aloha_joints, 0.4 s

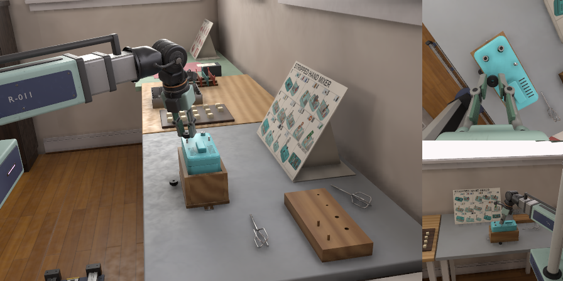R joints -27 93 41 41 10 -79 -34, 564 308 171, 14 26 -96, 87 -49 0, 22. Torso joints 686. Base. Camera 493 -791 562, 12 93 -36, 99 -14 -5
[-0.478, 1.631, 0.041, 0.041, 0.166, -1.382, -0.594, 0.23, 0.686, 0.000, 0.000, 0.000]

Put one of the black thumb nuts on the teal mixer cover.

[-0.478, 1.609, 0.041, 0.041, 0.167, -1.360, -0.598, 0.13, 0.686, 0.000, 0.000, 0.000]
